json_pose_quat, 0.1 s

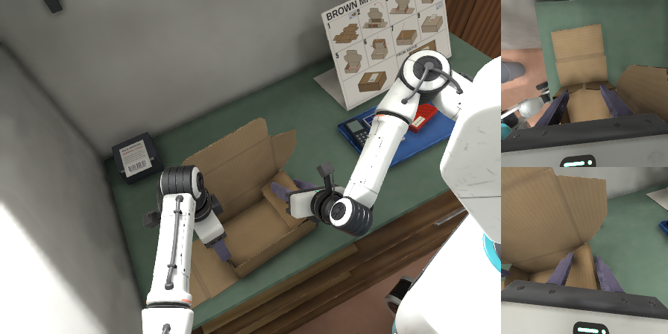R 500 27 76, 80 -11 -58, -38 -85 -36, 54. L 513 251 88, 0 0 -100, 98 -19 0, 79. Base. Camera 145 326 833, 50 -30 -81, -67 -72 -15
{"right": {"position": [0.500, 0.027, 0.076], "rotation": [0.073, -0.851, 0.260, -0.450], "gripper": 0.054}, "left": {"position": [0.513, 0.251, 0.088], "rotation": [0.000, 0.771, 0.636, -0.001], "gripper": 0.079}, "base": [0.000, 0.000, 0.000]}

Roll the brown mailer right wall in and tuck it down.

{"right": {"position": [0.498, 0.027, 0.077], "rotation": [0.085, -0.843, 0.301, -0.438]}, "left": {"position": [0.510, 0.252, 0.078], "rotation": [0.000, 0.771, 0.637, 0.000], "gripper": 0.080}}
